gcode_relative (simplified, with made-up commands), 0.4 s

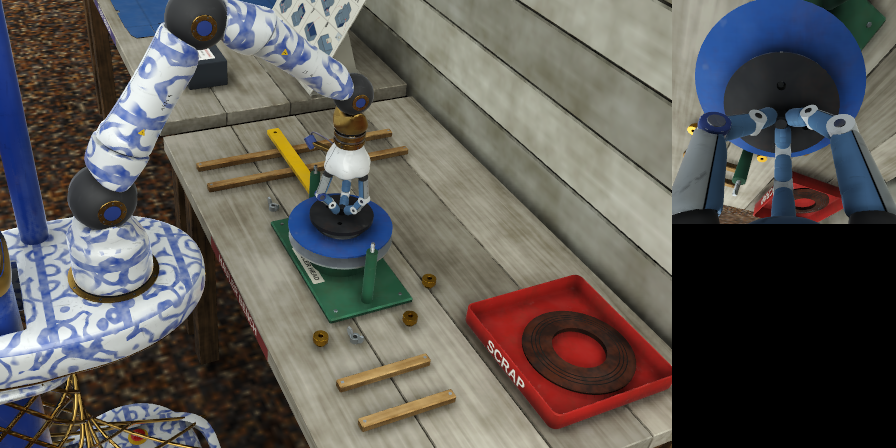R 515 12 142, 0 0 -100, 100 1 0, 9, tips 0 -17 143, 10 4 143, -9 4 143. Base. Camera -40 -1127 1063, 34 72 -61, 92 -39 6

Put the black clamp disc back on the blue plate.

G91 G1 X1.3 Y-0.3 Z-9.8 A0.0 B0.0 C0.0 S6.4
